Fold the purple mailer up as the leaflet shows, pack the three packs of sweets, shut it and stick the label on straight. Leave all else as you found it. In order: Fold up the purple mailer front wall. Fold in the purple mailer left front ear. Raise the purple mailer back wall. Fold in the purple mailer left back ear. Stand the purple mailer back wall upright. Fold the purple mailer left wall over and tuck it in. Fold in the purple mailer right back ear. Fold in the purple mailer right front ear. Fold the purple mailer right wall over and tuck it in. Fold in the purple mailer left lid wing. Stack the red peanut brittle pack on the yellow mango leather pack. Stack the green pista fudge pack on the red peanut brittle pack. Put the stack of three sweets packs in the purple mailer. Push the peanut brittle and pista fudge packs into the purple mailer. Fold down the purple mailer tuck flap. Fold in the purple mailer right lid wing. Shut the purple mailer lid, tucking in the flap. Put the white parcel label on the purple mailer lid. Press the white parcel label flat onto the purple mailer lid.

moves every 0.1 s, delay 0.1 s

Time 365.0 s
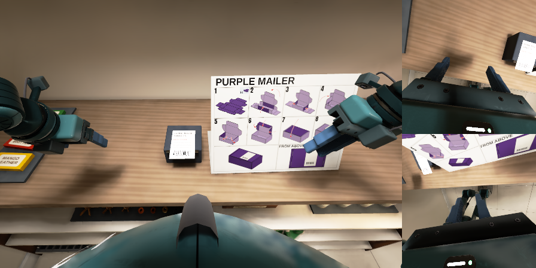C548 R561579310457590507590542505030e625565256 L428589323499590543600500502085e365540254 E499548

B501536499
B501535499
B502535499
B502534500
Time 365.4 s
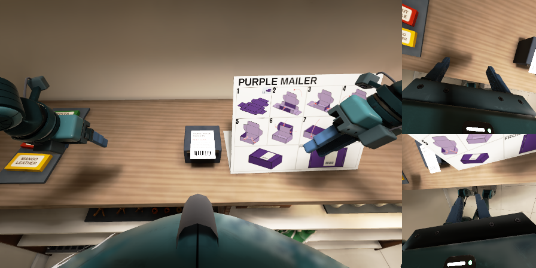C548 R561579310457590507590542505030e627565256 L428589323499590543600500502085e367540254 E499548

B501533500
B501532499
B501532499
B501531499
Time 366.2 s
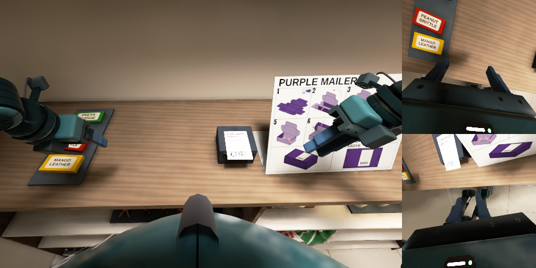C548 R561579310457590507590542505030e627565256 L428589323499590543600500502085e367540254 E499548

B501526500
B501525500
B501525499
B501524499
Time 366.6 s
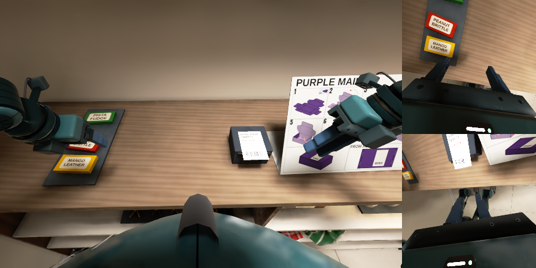C548 R561579310457590507590542505030e627565256 L428589323499590543600500502085e367540254 E499548

B501522500
B500521500
B500520499
B501519499
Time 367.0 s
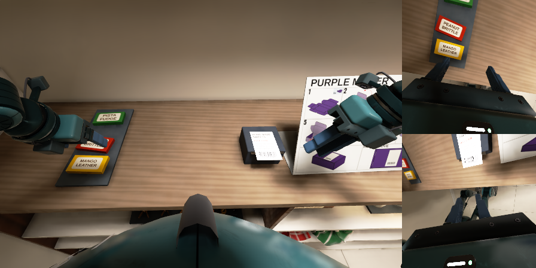C548 R561579310457590507590542505030e627565256 L428589323499590543600500502085e367540254 E499548

B501518500
B501517500
B500516500
B500515499
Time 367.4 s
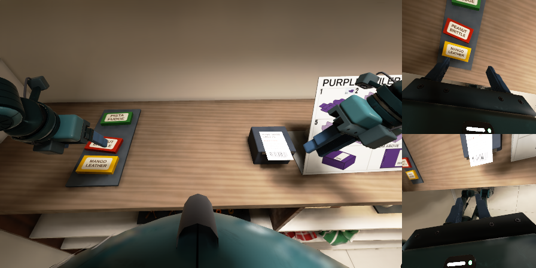C548 R561579310457590507590542505030e627565256 L428589323499590543600500502085e368540254 E499548

B501513499
B501512500
B500511500
B500510500
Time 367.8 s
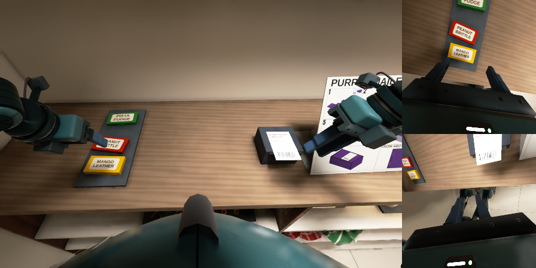C548 R561579310457590507590542505030e627565256 L428589323499590543600500502085e367540254 E499548

B500508500
B500507500
B500506500
B501505500
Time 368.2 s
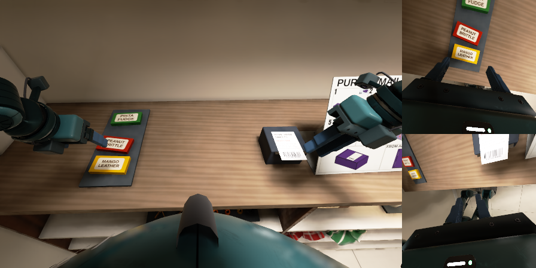C548 R561579310457590507590542505030e627565256 L428589323499590543600500502085e367540254 E499548

hold
B500502499
hold
hold
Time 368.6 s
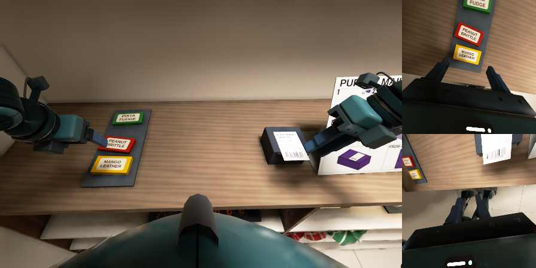C548 R561579310457590507590543505030e627565256 L428589322499590543600500502085e367540254 E499548

hold
hold
hold
hold
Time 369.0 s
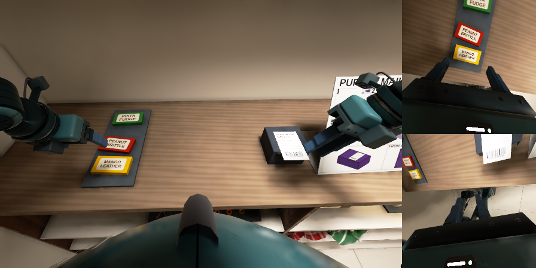C548 R561579310457590507590543505030e627565256 L428589323499590543600500502085e367540254 E499548

L500506508499489500500
L500513516499478499500
L501519523498469499500
L500522526498464499500
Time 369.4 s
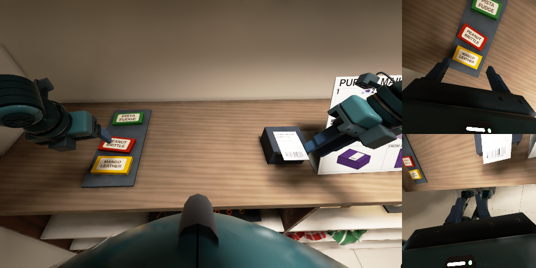C548 R561579310457590507590542505030e627565256 L428593327491591540597499524085e369542261 E499548

L500523528499462499500
L500523528499461499500e526511540
L500522529498460498500
L500521529498461498500
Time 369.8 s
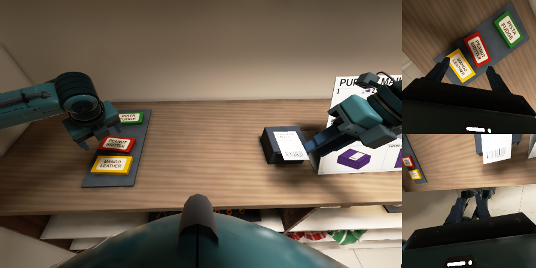C548 R561579310457590507590542505030e627565256 L428604341472593524562499579085e383548283 E499548

L501521527499463499500
L501520524499466499500
L501516519500474499500
L500509513500483499500
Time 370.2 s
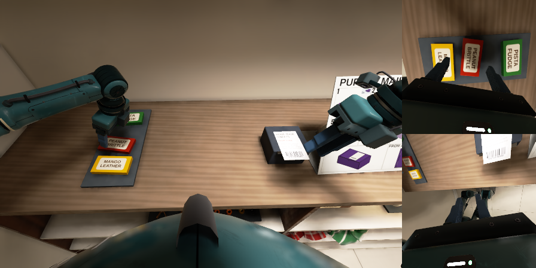C548 R561579310457590507590542505030e627565256 L428612350466594507520500598085e393553292 E499548

L500504506500492499500
hold
L500500500501500500500
hold
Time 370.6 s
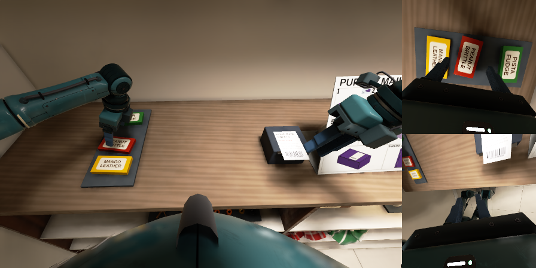C548 R561579310457590507590542505030e627565256 L428614353466594503509500600085e397555295 E499548

hold
L498513501500502500489
L496526501500503500500
L495529500e501508498
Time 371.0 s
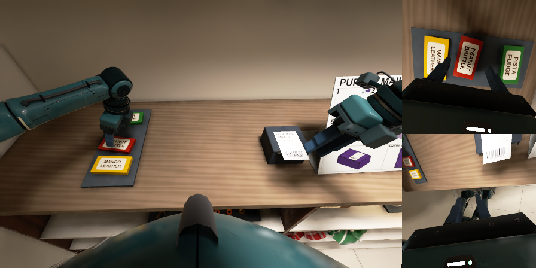C548 R561579310457590507590543505030e627565256 L428618353466594504510500599076e397556295 E499548

L496524500500501500500
L498517500
L498510500500501500460
L499504501500501500460
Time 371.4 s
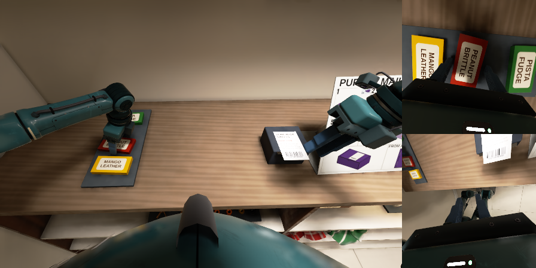C548 R561579310457590507590543505030e627565256 L426627353466594504512500599070e398560294 E499548

L500501501500500500460
L500501500500500500490
L500501500500500500490
L500501500500500500490
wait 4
L501490496500499500500
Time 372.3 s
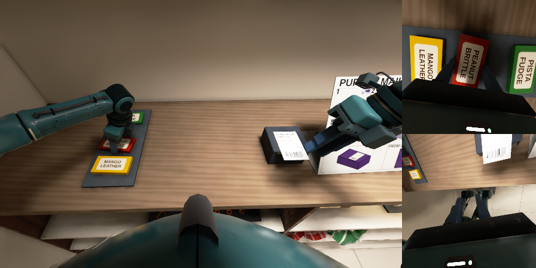C548 R561579310457590507590542505030e627565256 L426628353466594504512500599061e398560294 E499548

L502479490
L503477478500497500500
L504484465500494500500
L505494461500494500500
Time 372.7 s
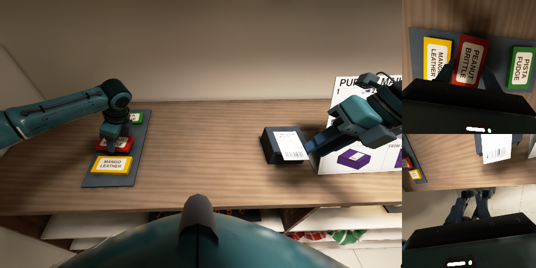C548 R561579310457590507590543505030e627565256 L427621348466594504510500599061e394558292 E499548

L505502462499494500500e488501488
L504508473e494502493
L502511485499498500500e498504496
L501510495
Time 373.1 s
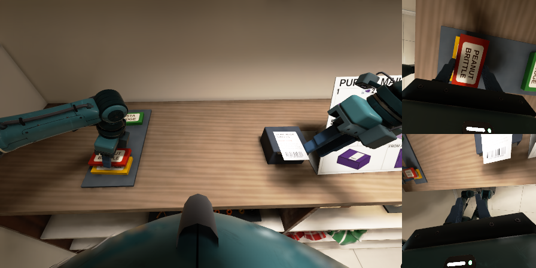C548 R561579310457590507590543505030e627565256 L429621333466594501502500600061e389558287 E499548

L500507499500499500518
hold
hold
hold
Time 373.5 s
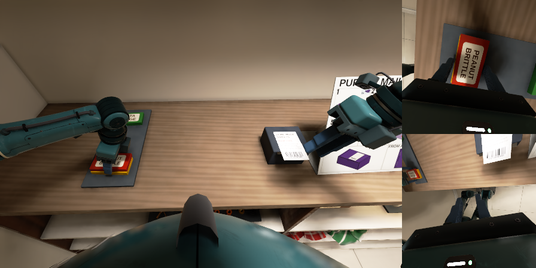C548 R561579310457590507590543505030e627566256 L429624332466594500501500600074e389560286 E499548

hold
hold
L500489503500501500506
L501479508
L501478519501502500500
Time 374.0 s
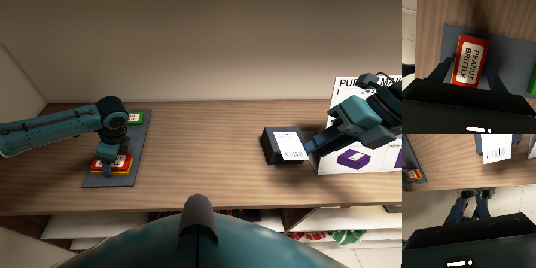C548 R561579310457590507590542505030e627566256 L429622332466594501501500600083e389559286 E499548

L501484530502504500500
L501491538502505501500
L501495544502506501500e520495519
L501498547502506500500e522493520
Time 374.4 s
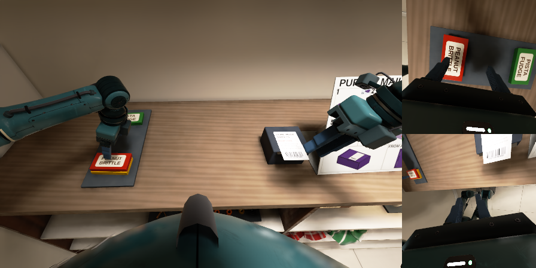C548 R561579310457590507590542505030e627566256 L430615346465594505507498600085e395556293 E499548

L501498547502506500500
L502498546502506500500
L502498546503506500500
L501498544503506500500
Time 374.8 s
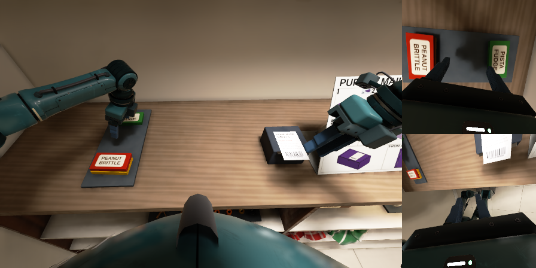C548 R561579310457590507590542505030e627565256 L430614364466594509515497599085e404554300 E499548

L501498540503505501500
L501499530502504501500
L501499520502503500500
L500500510
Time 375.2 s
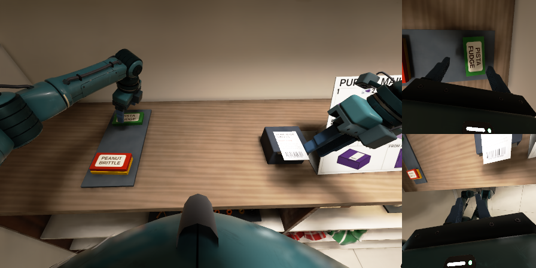C548 R561579310457590507590542505030e627565256 L431614382466593514523494597085e418553307 E499548

hold
hold
hold
L496512505500500500505
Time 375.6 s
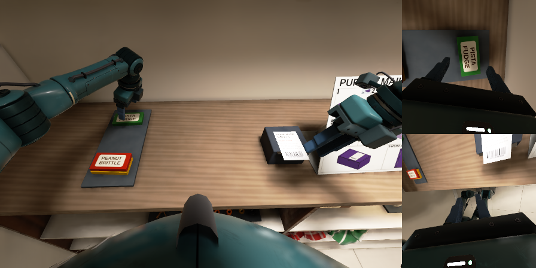C548 R561579310457590507590542505030e627565256 L431614383466593515524493597085e418553307 E499548

L492524510500499500500
L493528509
L495524506
L496517503
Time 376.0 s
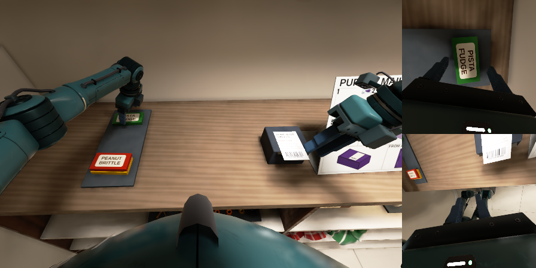C548 R561579310457590507590542505030e627565256 L428623386466593514523494597090e424556308 E499548

L498509501501500500460
L499504500500500500460
L500501500500500500460
L501500501500500500460
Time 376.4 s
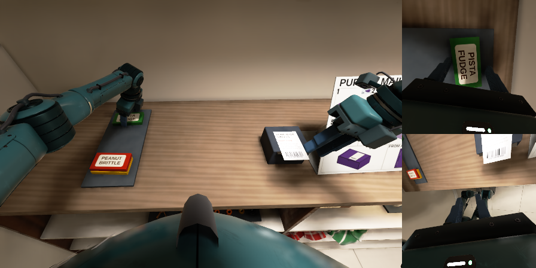C548 R561579310457590507590542505030e627565256 L427627387466593514523494597074e427559308 E499548

L500500500500500500460
L500500500500500500490
L499500500500500500490
L499500500500500500490
L500500500500500500490
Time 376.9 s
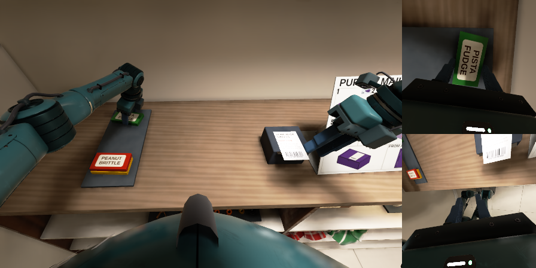C548 R561579310457590507590542505030e627565256 L427627387466593514523493597061e427559308 E499548

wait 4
L500485497e487491500
L500471491500499500500e474486498
L500470477499497500500e463487492
L501477462498496500500e457492486
